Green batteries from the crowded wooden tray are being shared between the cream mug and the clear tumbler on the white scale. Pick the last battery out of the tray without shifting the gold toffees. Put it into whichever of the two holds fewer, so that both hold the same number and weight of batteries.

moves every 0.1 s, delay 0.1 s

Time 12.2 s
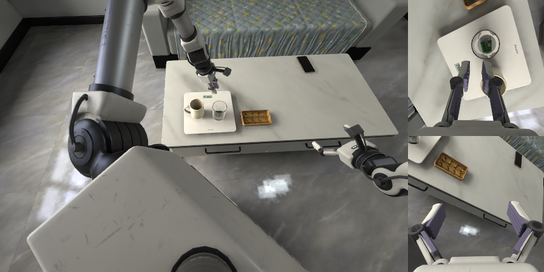C565 R609627311496561579582457537096e599517256 L514653387534594505464518408020e467531364

hold
hold
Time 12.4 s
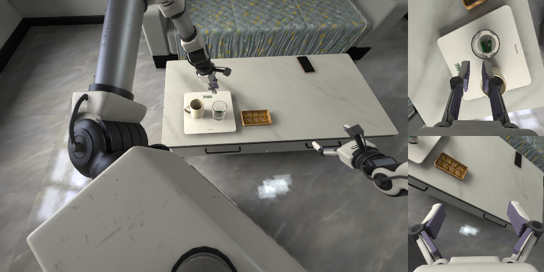C565 R609627311496561579582457537096e599517256 L514653387534594505464518408020e467531364

hold
hold
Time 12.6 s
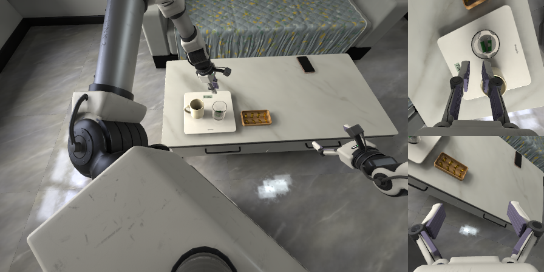C565 R609627311496561579582457537096e599517256 L514653388534594505464518408020e467531364

hold
hold
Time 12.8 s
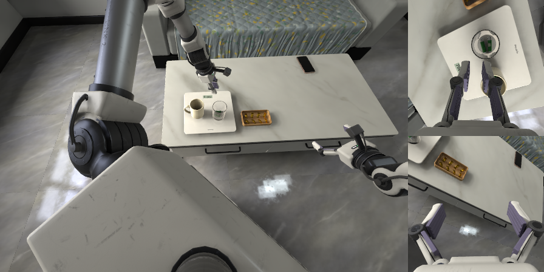C565 R609627311496561579582457537096e599517256 L514653388534594505464518408020e467531364

done
